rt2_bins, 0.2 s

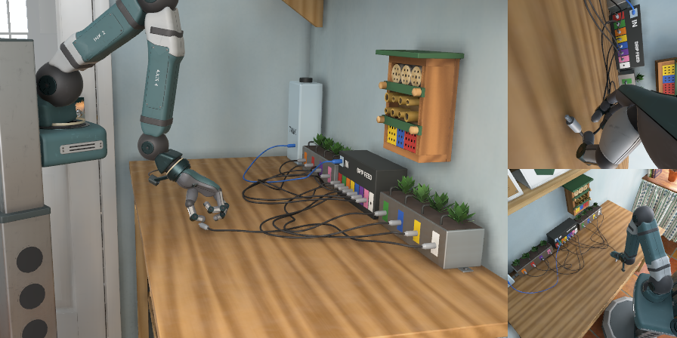R 268 -339 22, -19 -51 -84, 94 -35 0, 10, tips 17 29 106, 18 65 108, 6 43 74. Base. Camera -629 -1430 479, 67 71 -22, 73 -69 2

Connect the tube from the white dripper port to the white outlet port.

0 125 133 117 128 128 129 229 128 128 128 128 128 128 128 128 128 128 128 128
